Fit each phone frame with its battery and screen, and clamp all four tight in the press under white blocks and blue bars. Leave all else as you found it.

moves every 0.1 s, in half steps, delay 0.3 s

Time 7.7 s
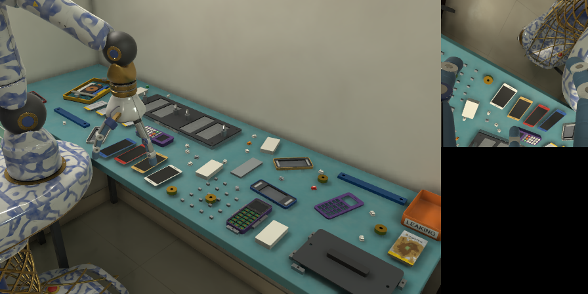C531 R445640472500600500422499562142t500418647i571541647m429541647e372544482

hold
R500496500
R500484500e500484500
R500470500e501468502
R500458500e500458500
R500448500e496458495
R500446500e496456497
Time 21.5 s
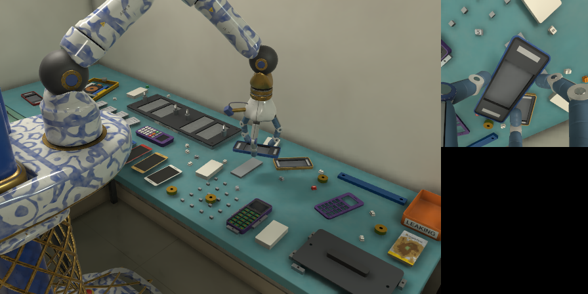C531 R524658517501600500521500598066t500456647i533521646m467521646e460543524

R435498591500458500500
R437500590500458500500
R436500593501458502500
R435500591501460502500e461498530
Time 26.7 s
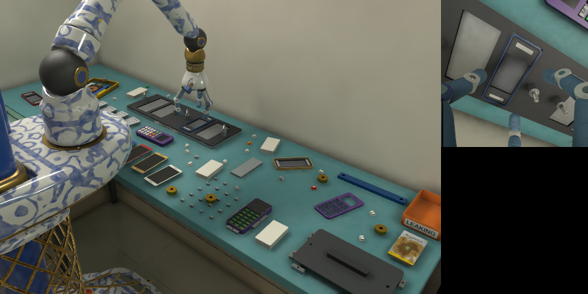C531 R478665582499600500426499568085t500449647i544525646m456525646e436544545

R557492457500574500500
R558496454500574500500
R556500455500572500500
R557500457498572501500
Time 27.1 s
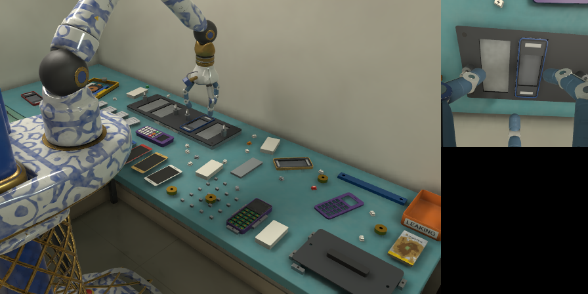C531 R489658574499600501473499596087t500448647i544526646m456526646e437542543

R557500457498572501500e520522508
R557500457499574498500e520524508
R557500457499574498500e523524507
R556500455500572500500e529524504
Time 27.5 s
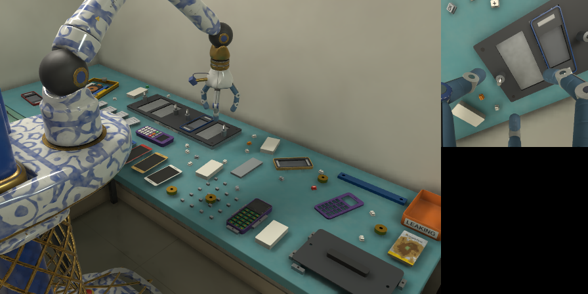C531 R500658566499600501520499598087t500448647i544526646m456526646e441545543

R558500454500572500500
R556500455499572498500
R557500457499574498500
R557500457499574498500
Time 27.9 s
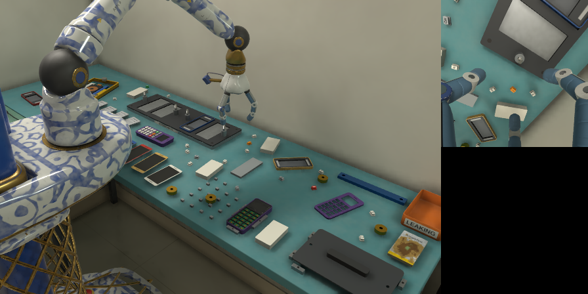C531 R514658555499600501573500568087t500448647i544526646m456526646e448551544

R559500456500574500500
R558500454500574500500
R556500455499572498500e536538492
R557500457499572498500e535540490
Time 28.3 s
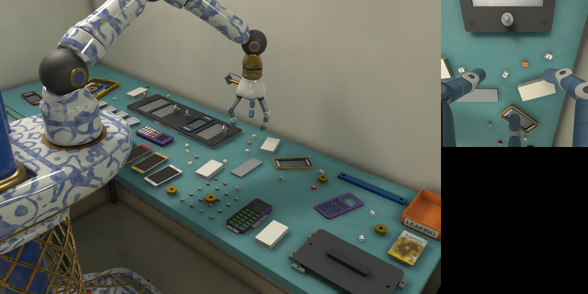C531 R524658547500600500596500528087t500448647i544526646m456526646e454556544

R555500458499574498500e541540483
R558500454502574499500e542538476
R556506455502572499500
R555514458500574500500
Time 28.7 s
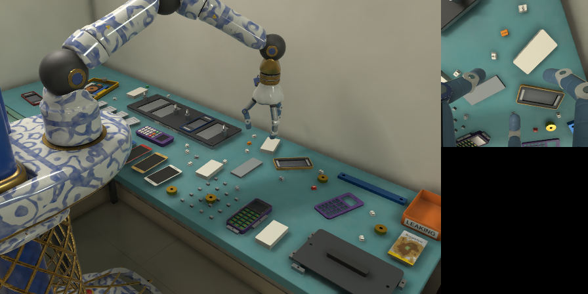C531 R538658537500600499594500467087t500448647i544526646m456526646e464567540

R552526460499574498500
R547536464499574498500
R537550471501574497500
R525558479502570499500
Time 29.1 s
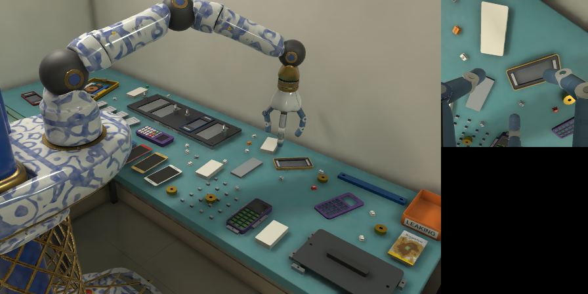C531 R549660529499600500569500428087t500448647i544526646m456526646e472574535

R514554491502546499500
R505544497499522498500
R500524500
hold
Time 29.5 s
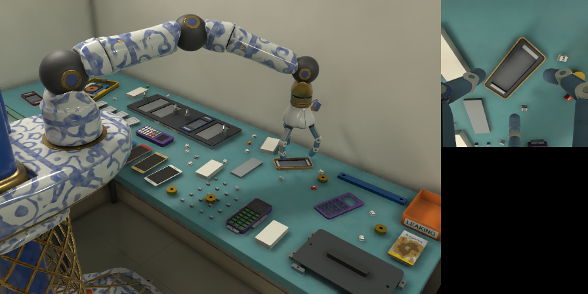C531 R557671522499600500518500402087t500448647i544526646m456526646e480587527

hold
hold
R500508500502500499500
R502516499
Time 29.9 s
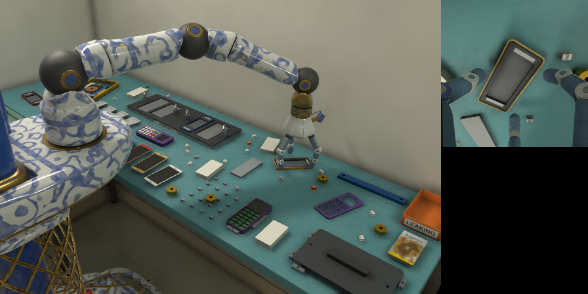C531 R557676522499600500512500401087t500448647i544526646m456526646e480589528

R502518499
R502514499
R500510500
R500506500
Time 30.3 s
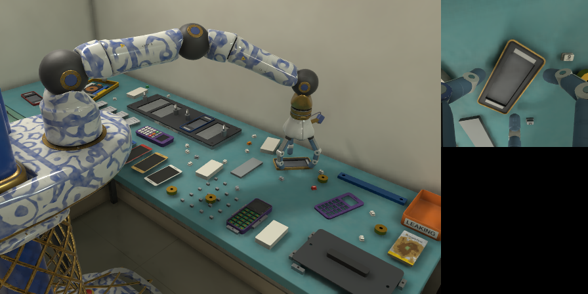C531 R558678522500600500512500401087t500448647i544526646m456526646e481590527

R500504500
hold
Rt500505500i496497500m504497500
hold
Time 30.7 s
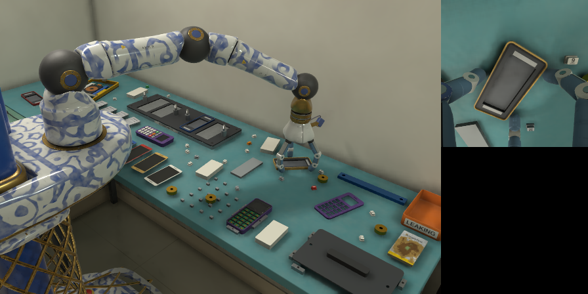C531 R558680522500600500512500401087t500448647i544526646m456526646e481591527

Rt500505499i495497500m504497500
Rt500505499i495498500m504497500
Rt500500499i499500500m504497500
Rt500499500
Rt500502500i498498500m502499500
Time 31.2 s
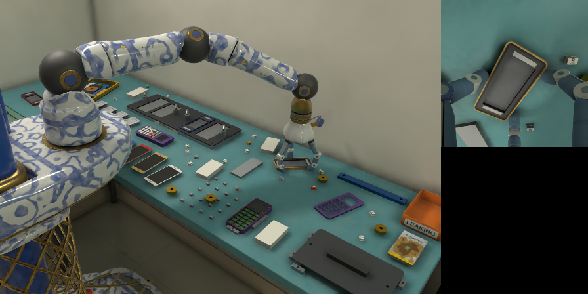C531 R558680522500600500512500401080t500453647i542524646m458524646e481591527

Rt500507500i493496500m505497500
Rt500510499i490493499m508495499
hold
Rt500509499i491494499m509494499
Ri493494499m507494499
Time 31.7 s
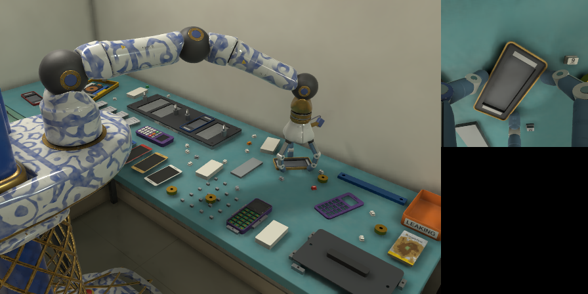C531 R558680522500600500513500401077t500453646i540524646m460523646e481591527

Rm506494499
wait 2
Rt500508499i495495499m504495499
R500500500t500507499i496496499m503496499
R500494500i497496499e497502504
R500486500t500506500m502497500
R498472501i498496500
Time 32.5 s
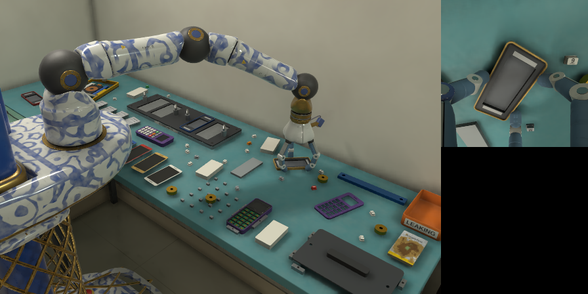C531 R558680522500600500513500401071t500454646i535523646m465523646e481591527

R497458499i499497500m501497500
R490436507500492500500t500506499
R476420518500482500500
R453424536500476500500
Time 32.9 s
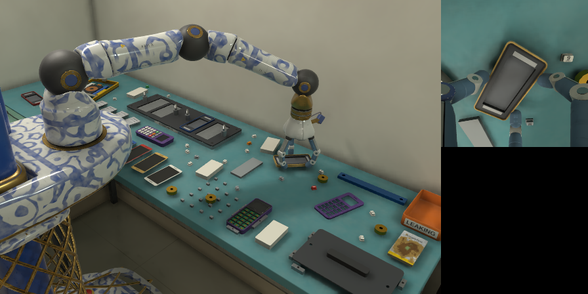C531 R558676522500600500512500401071t500454647i535523646m464523646e480590528

R431442551500474500500e438436561
R418468560498472501500
R411486565499472503500
R410496568499472503500
